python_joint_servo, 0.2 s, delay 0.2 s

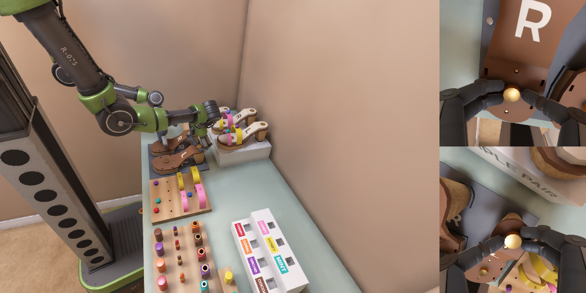R joints -7 9 71 37 -92 71, 481 -103 895, 2 -1 -100, 41 -91 1, 23, tips 0 -21 129, 12 20 131, -12 19 131. L joints -19 -9 81 42 -67 90, 351 55 839, -1 0 -100, -7 -100 0, 24, tips 0 21 129, 12 -20 131, -12 -20 131. Torso joints 835. Base. Camera 188 -795 1539, 39 66 -64, 88 -47 5
right.servo_j([-0.130, 0.162, 1.240, 0.654, -1.609, 1.234])
right.gripper.move(0.023)
right.move_thumb(0.000, -0.021, 0.129)
right.move_index(0.012, 0.020, 0.131)
right.move_middle(-0.012, 0.019, 0.131)
left.servo_j([-0.334, -0.157, 1.421, 0.735, -1.177, 1.571])
left.gripper.move(0.024)
left.move_thumb(0.000, 0.021, 0.129)
left.move_index(0.012, -0.020, 0.131)
left.move_middle(-0.012, -0.020, 0.131)
torso.move(0.835)
base.move(0.000, 0.000, 0.000)

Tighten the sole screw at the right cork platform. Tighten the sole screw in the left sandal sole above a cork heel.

right.servo_j([-0.206, 0.311, 1.030, 0.342, -1.945, 0.539])
right.gripper.move(0.012)
right.move_thumb(0.000, -0.014, 0.126)
right.move_index(0.012, 0.012, 0.129)
right.move_middle(-0.012, 0.012, 0.128)
left.servo_j([-0.475, -0.266, 1.509, 0.372, -0.608, 2.579])
left.gripper.move(0.014)
left.move_thumb(0.000, 0.015, 0.127)
left.move_index(0.012, -0.015, 0.129)
left.move_middle(-0.012, -0.015, 0.130)
